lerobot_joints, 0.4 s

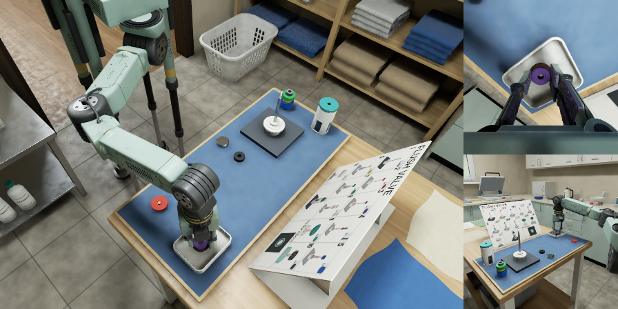R joints 56 95 -79 70 -89 101 -138, 807 -218 41, 0 0 -100, 46 89 0, 34. Torso joints 618. Base. Camera 1074 -384 804, -44 41 -80, 64 77 5
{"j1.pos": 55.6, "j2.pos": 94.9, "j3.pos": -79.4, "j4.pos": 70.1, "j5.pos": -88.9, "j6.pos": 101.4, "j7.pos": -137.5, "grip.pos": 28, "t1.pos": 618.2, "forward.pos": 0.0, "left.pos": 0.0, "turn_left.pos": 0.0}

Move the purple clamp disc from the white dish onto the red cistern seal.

{"j1.pos": 55.3, "j2.pos": 97.3, "j3.pos": -80.0, "j4.pos": 69.1, "j5.pos": -86.7, "j6.pos": 101.7, "j7.pos": -137.9, "grip.pos": 0, "t1.pos": 617.2, "forward.pos": 0.1, "left.pos": 0.0, "turn_left.pos": 0.0}
